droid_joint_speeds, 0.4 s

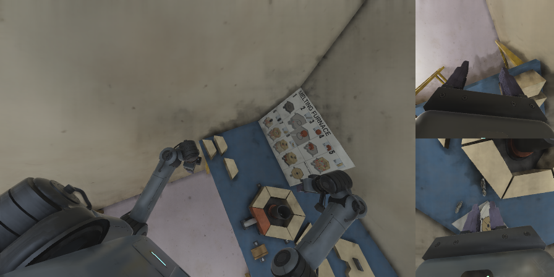R joints 27 0 19 68 -68 -99 24, 539 -274 109, 0 0 -100, -45 89 0, 23. L joints -12 -8 11 109 -46 -98 -37, 344 224 71, 0 0 -100, 94 34 0, 70. Torso joints 587. Base. Camera 209 35 878, 34 24 -91, 58 -81 0

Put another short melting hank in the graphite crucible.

[-0.05, 0.39, -0.70, -0.37, 0.50, 0.76, 0.08, 0.75, 0.00, 0.00, 0.00, 0.00, 0.00, 0.00, 0.00, 0.26, 0.000, 0.000, 0.000, 0.000]
